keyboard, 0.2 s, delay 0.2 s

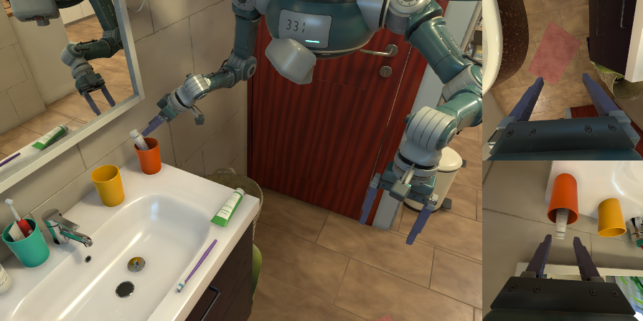R -292 603 912, -72 68 15, -20 0 -98, 44. L 283 539 452, -6 100 -4, -85 -3 53, 80. Camera 778, -1 63 78, 100 1 0

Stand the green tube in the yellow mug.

R> d35 f15 s16 i1 q9 l2 z18
